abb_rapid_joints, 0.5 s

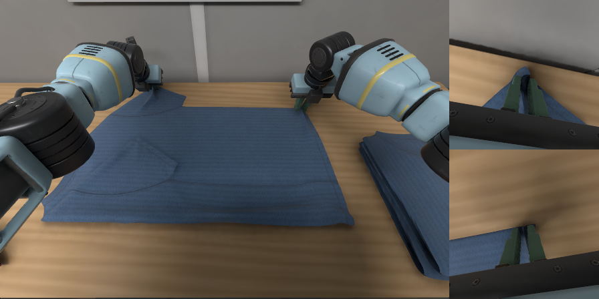R joints 107 23 -75 52 68 -77 28, 718 -240 816, 24 0 -97, 0 -100 0, 13. L joints 110 5 -84 11 78 -45 9, 827 246 817, 59 0 -81, -1 -100 -1, 13. Torso joints 362. Base. Head 0 52. Camera 203 0 1257, 62 0 -79, 0 -100 0
T_ROB_R: MoveAbsJ [106.6,22.9,-74.7,51.8,67.6,-77.4,28.2], vmax, fine, tool0;
T_ROB_R: g_MoveTo 13.1;
T_ROB_L: MoveAbsJ [110.0,4.8,-84.4,11.2,77.9,-45.1,8.6], vmax, fine, tool0;
T_ROB_L: g_MoveTo 13.1;
Set_torso [362.4];
Set_base [0.0,0.0,0.0];
Set_head [-0.1,52.0];

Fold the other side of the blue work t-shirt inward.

T_ROB_R: MoveAbsJ [106.2,22.6,-74.6,51.6,67.7,-77.0,28.4], vmax, fine, tool0;
T_ROB_R: g_MoveTo 2.2;
T_ROB_L: MoveAbsJ [109.7,4.7,-84.2,10.7,78.3,-45.2,7.9], vmax, fine, tool0;
T_ROB_L: g_MoveTo 1.9;
